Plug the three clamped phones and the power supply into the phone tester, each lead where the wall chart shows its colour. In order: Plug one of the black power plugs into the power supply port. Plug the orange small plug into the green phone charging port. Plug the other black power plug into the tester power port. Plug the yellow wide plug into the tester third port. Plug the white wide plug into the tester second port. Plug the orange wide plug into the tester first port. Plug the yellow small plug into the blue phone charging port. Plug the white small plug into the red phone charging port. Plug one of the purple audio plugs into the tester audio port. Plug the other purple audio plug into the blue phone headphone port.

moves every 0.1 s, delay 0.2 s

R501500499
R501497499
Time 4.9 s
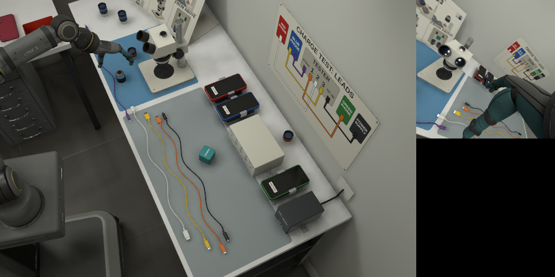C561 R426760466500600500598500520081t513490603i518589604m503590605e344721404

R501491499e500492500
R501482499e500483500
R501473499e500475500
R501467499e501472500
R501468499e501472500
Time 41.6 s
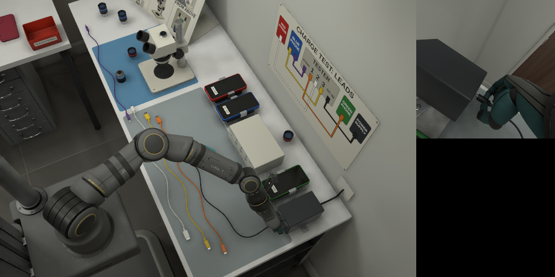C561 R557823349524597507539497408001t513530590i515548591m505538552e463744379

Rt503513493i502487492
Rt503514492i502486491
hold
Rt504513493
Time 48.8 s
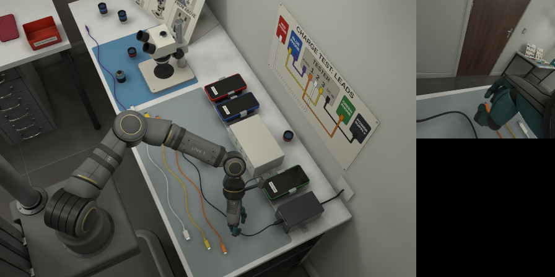C561 R526808343531593481454497411007t515525591i515554591m505536562e448741390

R480502496498524498500
R480502496498524498500
R480502496498524498500
R480503496498523498500
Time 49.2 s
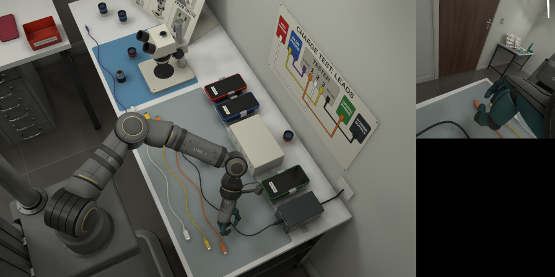C561 R519808341527592470431497427007t515525591i515554591m505536562e449743389

R482504496498522499500
R484511496498520499500
R487519497498517499500
R491526498499511499500
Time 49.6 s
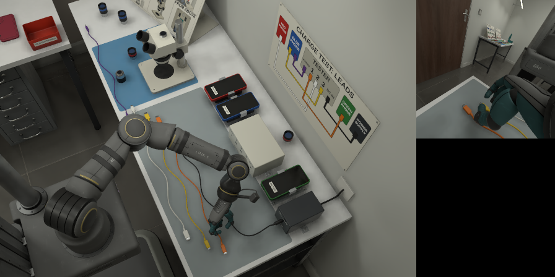C561 R513810340520590462415497447007t515525591i515554591m505536562e452744388

R494527499500506500500
R497523499500503500500
R499517499
hold
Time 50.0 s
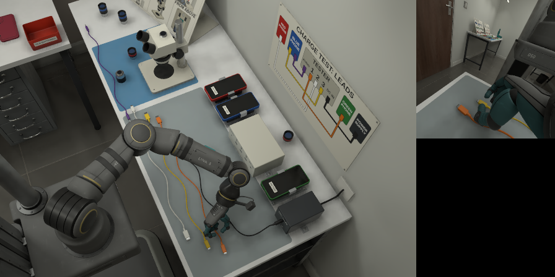C561 R510818339517590459410497456007t515525591i515554591m505536562e454748387

hold
hold
hold
hold
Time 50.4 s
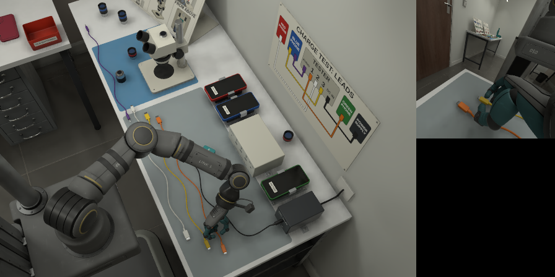C561 R510820339517590459410497457007t515525591i515554591m505536562e454749386

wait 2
R502504498500502500500t499497500i499503501
R504508495500504500500
R507515491501507501500i500502500
R509519488501509500500t500499500
R510523487501509500500
R509523487500508500500e518519480
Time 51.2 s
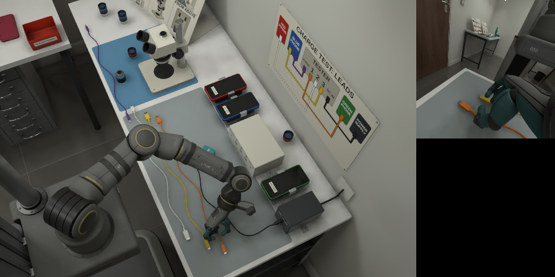C561 R511823338514590458408497461011t514522591i514557592m505536562e459752383

R506519490
R504513493
R502509495
R502506497
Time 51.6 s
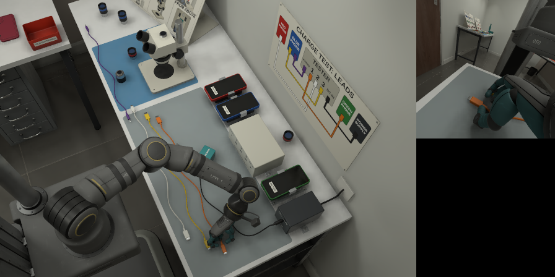C561 R514831334511590457405496469011t514522591i515557591m505536562e464757377

R501504498
hold
hold
Rt500502501i500497500
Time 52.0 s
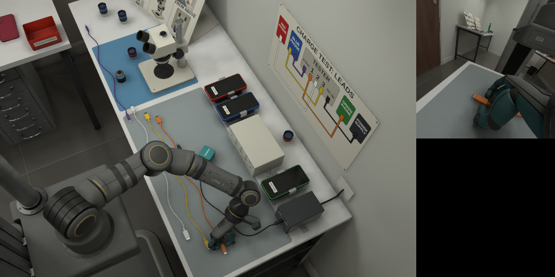C561 R514832333511590457405497469011t514523590i515557591m505536562e464758376

Rt500504501i500495500
hold
Ri501495500
Rt500502500i501495500
Rt500502500i501495500
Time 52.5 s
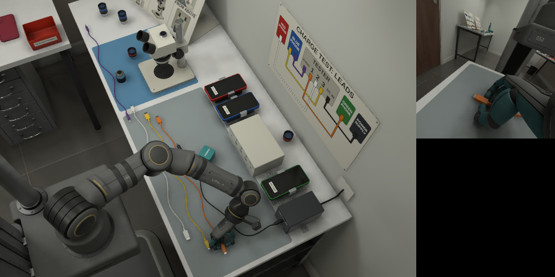C561 R514832333511590457405497469005t515526590i515552592m505536562e464758376

Rt500498500i500500499
Rt500504498i501495497m500500499
Rt501510496i502490494m500500497
Rt501514494i502487492
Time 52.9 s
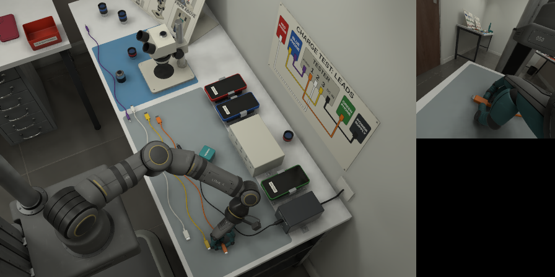C561 R514832333511590457405497469004t515526589i516549591m505536562e464758376

Rm500500497
Rt501515493i501486492m500500497
hold
Rm500500497
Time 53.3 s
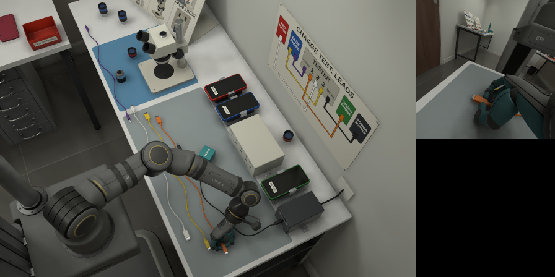C561 R514832333511590457405497469002t516527590i517548591m506536558e464758376

hold
hold
R499496499m500500498
R499489499
R500476500
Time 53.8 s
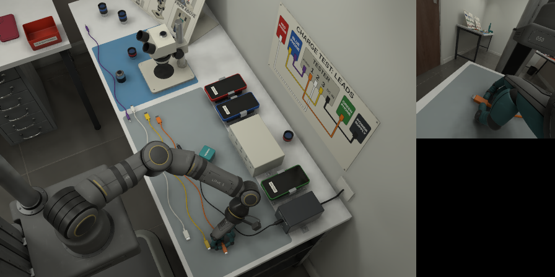C561 R514832333511590457405497469002t515527590i516548592m506536555e464758376

R500464502t501511495i502489494m500501499
R499451506500498500500t500506497i501493496m500501499
R498445510500495500500t501506497m500501499
R499453514500489500500t501507497
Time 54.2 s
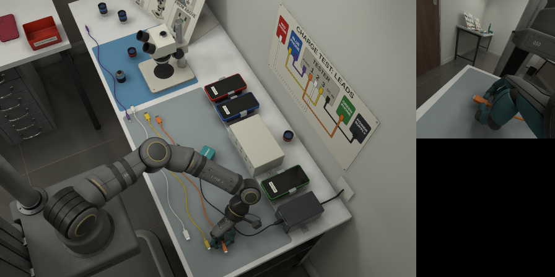C561 R514824333511590457405497469003t515527590i516548592m506537553e462752379

R501467515500483500500t501509496i502491495e475483520
R503482515500478501500t501511495i502490494e474493519
R504492514500475501500t500507497i501494496
R504497513500475500500t501507497
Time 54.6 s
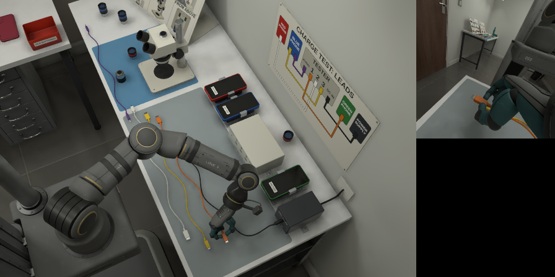C561 R514810338517590460410498457003t515527590i516548592m506538553e455745386

R505499513500475500500
R505500513500475500500
R505500513500474500500
R505499513500474500500
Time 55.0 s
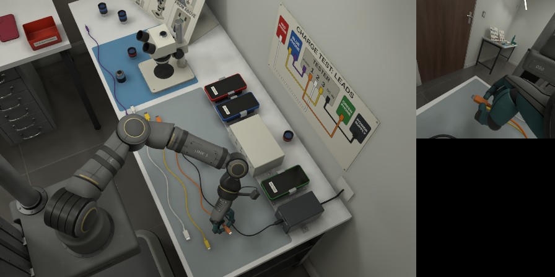C561 R516809342527590466426497433003t515527590i515548592m506538553e447744391

R505499513500475500500
R505499513500475500500
R505500513500475499500
R505500513500475499500
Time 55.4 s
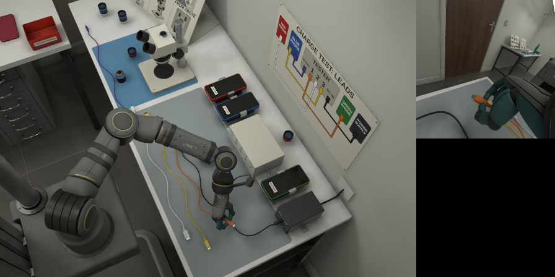C561 R518809347535590475448497415003t515527590i515548592m506538553e439742394

R505500513500475500500
R505499512500475500500
R505499512500475500500
R505499512500475500500
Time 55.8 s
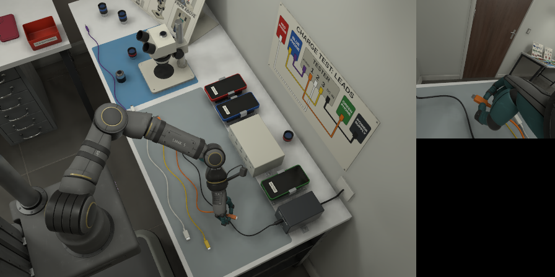C561 R520809352541590487474497403003t515527590i515548592m506538553e432739396

R506500512500475500500
R506500512500475500500
R506500513500475499500
R507501513500475499500
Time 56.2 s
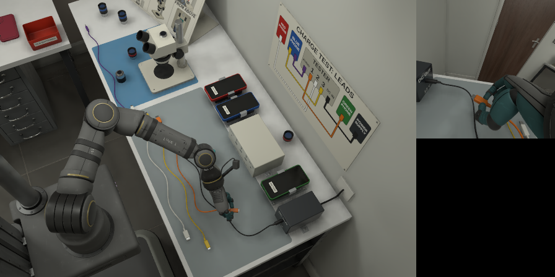C561 R522809356543590499503497400003t515527590i515548592m506538553e428735396

R509505513500476500500
R514514514500480500500
R519523515501484500500
R521528514501490500500
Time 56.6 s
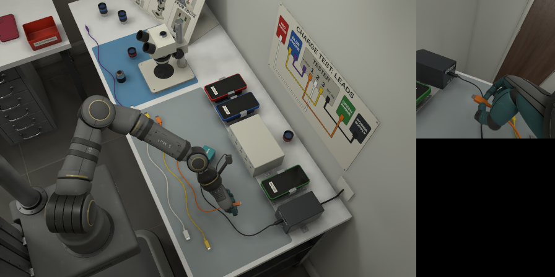C561 R524810361542590511530497405003t515527590i515548592m506538553e429730395

R519528511t500508496i501492496
R514522507500498500500t501510496i502491495
R509516504t501511495i502489494
R505509502t500507497i501493496
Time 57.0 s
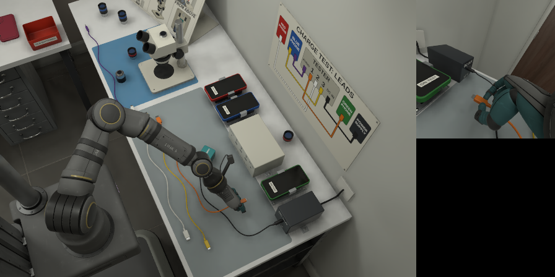C561 R530818366541590516541497409003t515527590i515548592m506538553e435735395

hold
hold
hold
hold
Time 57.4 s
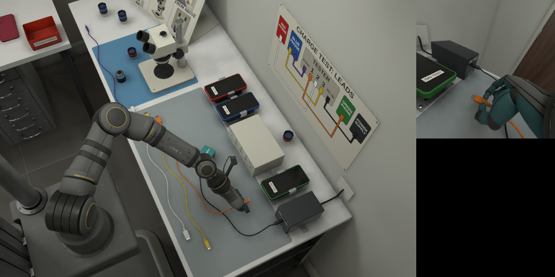C561 R532822367541590516541497409003t515527590i515548592m506538553e436738395

hold
hold
hold
R505499502
R510499505
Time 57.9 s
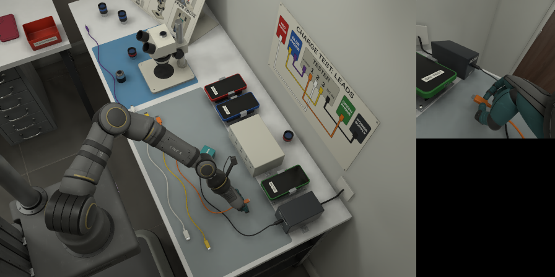C561 R532822367541590516541497409003t515527590i515548592m506538553e436737395

R518499510500501501500
R523500513500501502500
R524500514500501502500
R522500513t501508496i501492496
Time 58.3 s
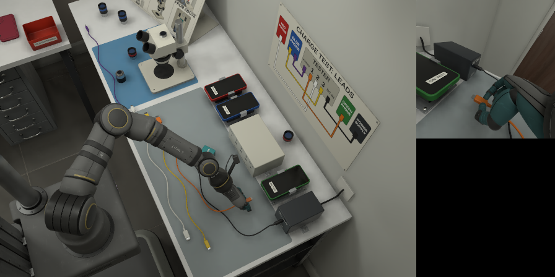C561 R536821369540590515541497409003t515527590i515548592m506538553e439740394

R517500509500500501500t501510496i502491495
R512500506t501511495i502490494
R507500503t501510495
R505500502t501506497i501494497
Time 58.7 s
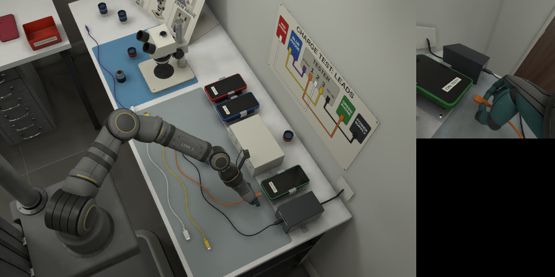C561 R542822373539591515540498409003t515527590i516548592m506538553e443743393

R503499501
R503499500
R503499500
R503500500
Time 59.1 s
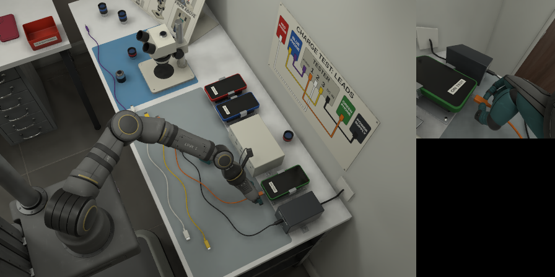C561 R544822374538591515540498409003t515527590i515548592m506538553e444743392

R503500501500501500500
hold
R502499501
Rt501508496i502492495
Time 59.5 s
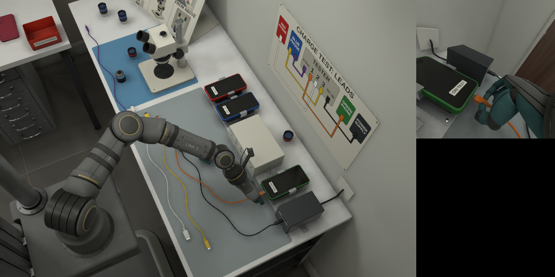C561 R545822374539591515540498408003t515527590i515548592m506538553e445744392

Rt501510496i502491495
Rt502511495i502489494
Rt502513494i501488492
Rt502511494i502489493
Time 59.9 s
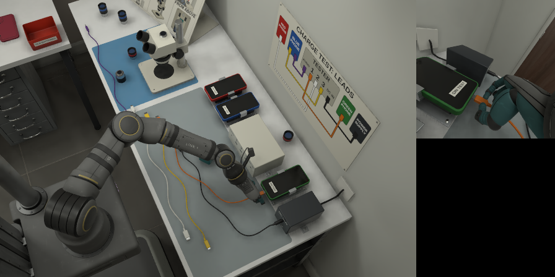C561 R545821374539591515539498408003t515527590i517548592m506538553e445744392

Rt502515492i503486490
Rt503523485i505479483m500500501
Rt505527480i507475478
R501500501i507475477
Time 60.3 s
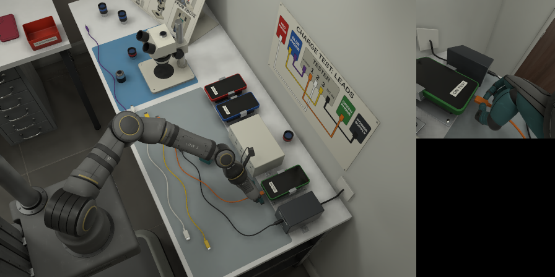C561 R545821374539591515540498408003t515527590i515548592m506538553e445744392

R502500502500501500500t505529478i507474476
Rm500500499
R503501501
R504501500
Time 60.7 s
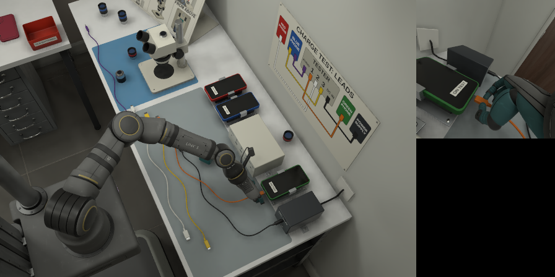C561 R545821374539591514539498408002t515528590i515548592m506538553e445745392

R504500500
R504499501501501500500
R504499502
R504500503i507473474
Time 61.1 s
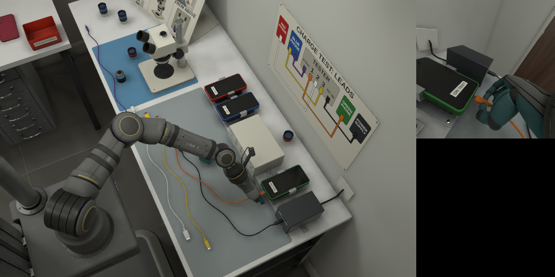C561 R545821374539591514539498408002t514528590i515549593m506538552e445745392

R504501503500501500500
hold
hold
hold
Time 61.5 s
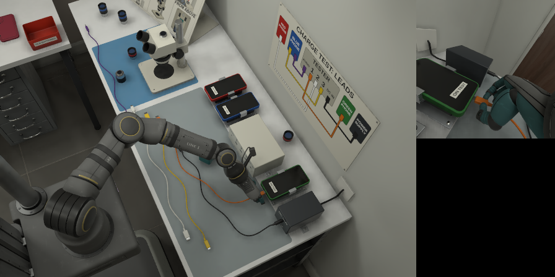C561 R545821374539591514537498407002t514529590i515549593m506538552e445745392

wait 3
R503501505
R503502506
R504502506500500500500
R505502505
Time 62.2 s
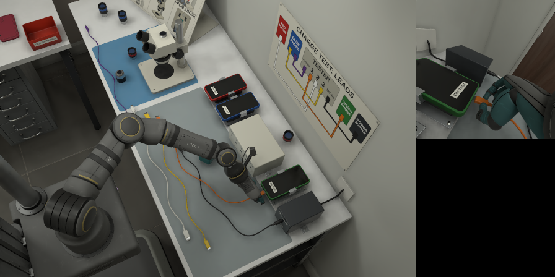C561 R545821374539591513537498407002t514529590i515549593m506538552e445746392

R506501504
R506500503
R506498504
R506498505t508526479i508472473
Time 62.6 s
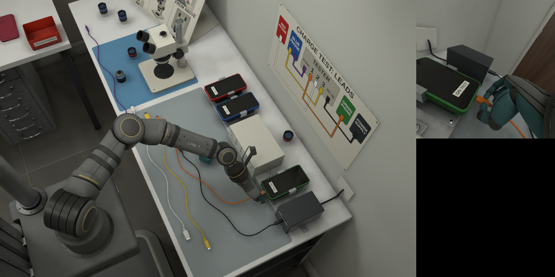C561 R546822375539591513536498407001t513530590i515549593m506538552e446747391

R506499505
R505500504
R504500504
R504500505
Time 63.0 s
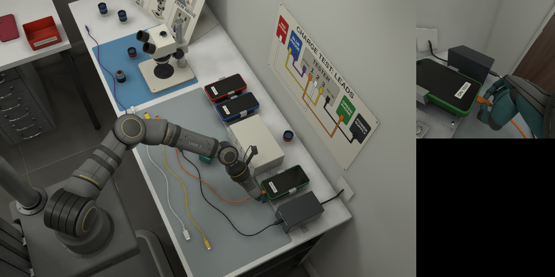C561 R547822376539591513536498407001t513529590i515549593m506538552e446747391

hold
R504500504
hold
hold
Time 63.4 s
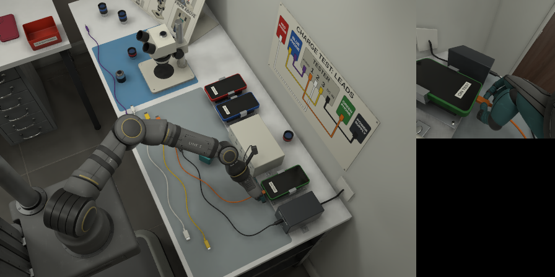C561 R547822376539591513536498407002t513529590i515550593m506538552e446747391

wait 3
R503500502t504515492i504483489
R502499501t501500500i500499500
Rt500499500i500501500
Rt500498500i500502500
Rt500498500i500502500
R500499500t500497500i500502500
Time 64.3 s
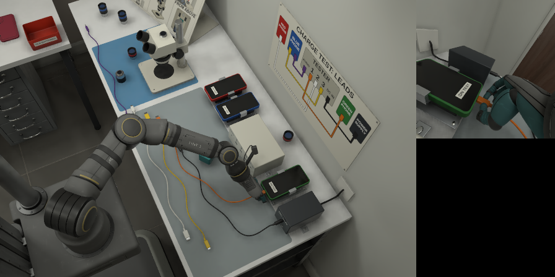C561 R547822376539591513537498407004t513528590i515551593m506538552e446746391

R499495499t501497500i500503499m500499504
R497488498m500500505
R491479495t501499500i500501498m500500505
R485470492t501500500i500499499m500500505
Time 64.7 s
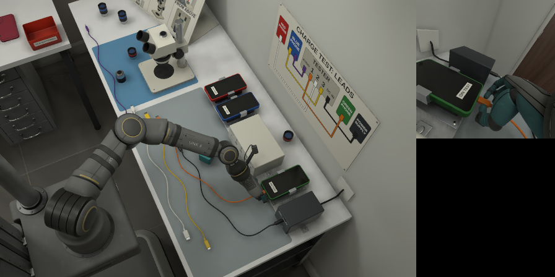C561 R547820376539591513537498407008t513525590i515554593m506537556e446745391

R474463489500498500500m500500504
R465460489500495500500m500499504
R461470497500489500500
R462482506500483500500
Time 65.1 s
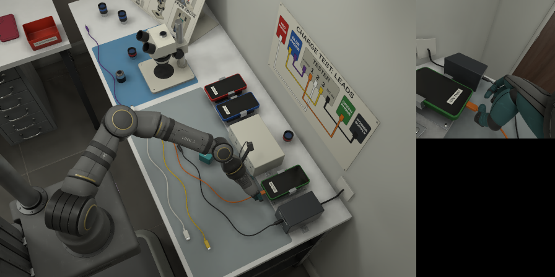C561 R540809373540591515539498408008t514525590i515554592m506537561e438734394

R466494514500478501500
R469499519500476500500
R471501521500475500500
R472502521500475500500
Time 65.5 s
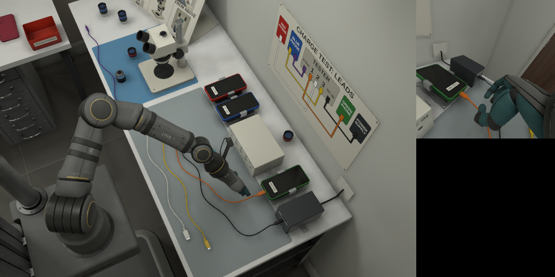C561 R528805377535591523558498418007t514525590i515553592m506536562e429721392

R473502522500475500500
R473502521500475500500
R473502522500475500500
R473502522501475500500
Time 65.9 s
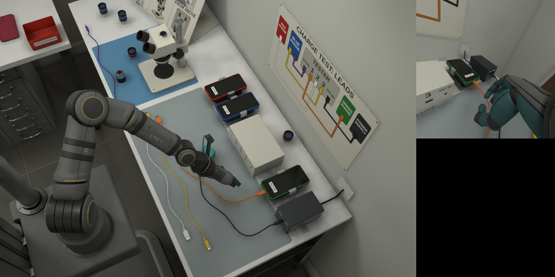C561 R518806385528591532578497438007t514525590i515553592m506536562e427711388

R473502522501475500500
R473502522501475500500
R473502522501475500500
R473502522501475500500
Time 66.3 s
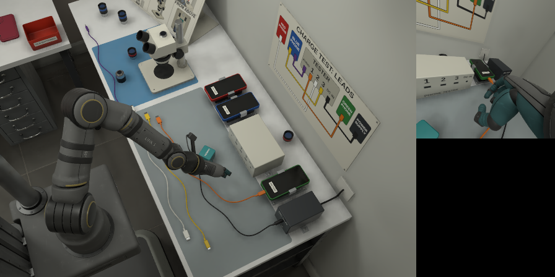C561 R509807393518591538593497462007t514525590i515553592m506536562e429703382

R473502522501475500500
R473502522501475500500
R474502522501475500500
R474502522501475500500
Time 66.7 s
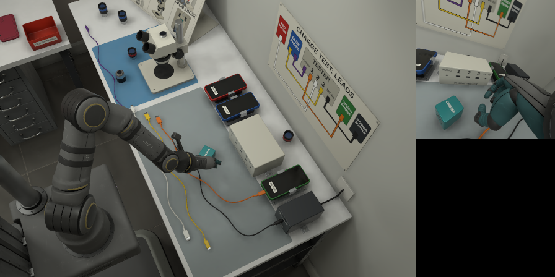C561 R500807400507590543599497490007t514525590i515553592m506536562e431699377

R473502523501475500500
R473502523501475500500
R473502522500475501500
R475504521500476501500
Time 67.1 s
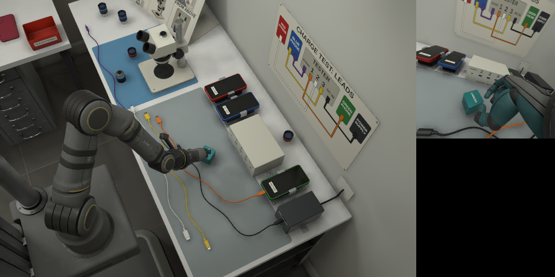C561 R491808408496590543598496518007t514525590i515553592m506536562e434698375

R478510519500479501500
R481518516501482500500e507516513
R487525511501488500500e507522518
R493527506501492500500e507525519
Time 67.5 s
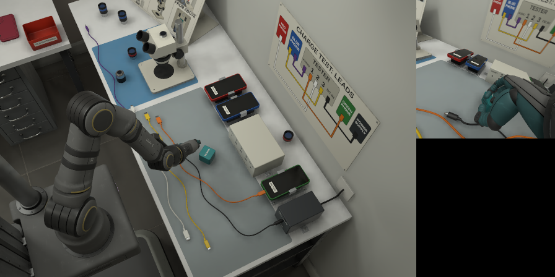C561 R483811415485590541591497542007t514525590i515553592m506536562e436700376

R497524502
R499518500
hold
hold
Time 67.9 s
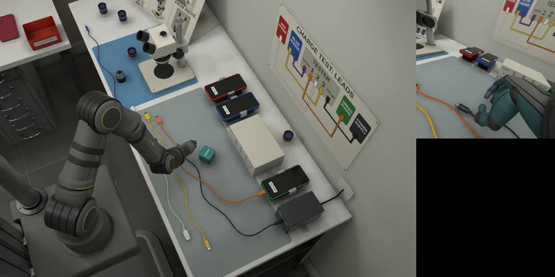C561 R480819417482590540588496548007t514525590i515553592m506536562e438707381

R501501500
hold
hold
hold
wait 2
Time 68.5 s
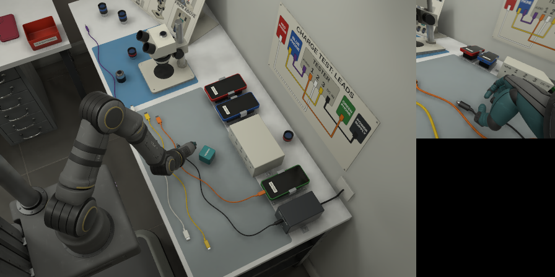C561 R480820417482590540588496548007t514525590i515553592m506536562e438708382

hold
R499504502i500499500
R497509505t501504499i501496498m500500499
R494517510499500501500t500501500i500499500m500501500
R492522513
R492522513t500499501
R493519511i500501500
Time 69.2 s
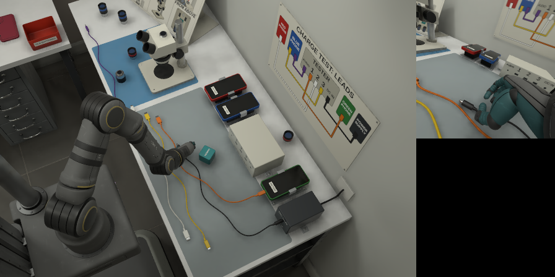C561 R479825420481590540588497548005t515527590i515552591m506537562e438712385

R495513508
R497509505
R500505503
R502503502
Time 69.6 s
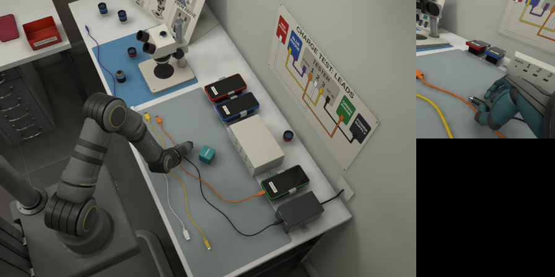C561 R477830423481590539588497548006t515526591i515553591m506537562e438717388

R503502502
R503503501
R502504500
R501504499
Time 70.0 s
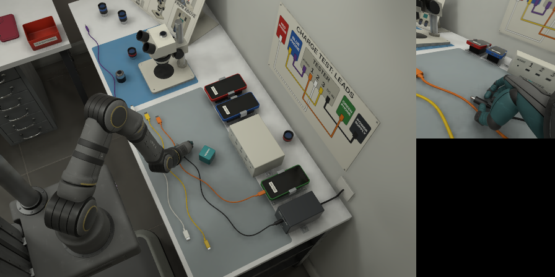C561 R477831424481590539588497548006t515526591i515553591m506537562e438718388

hold
hold
R501501500
Rt499500500
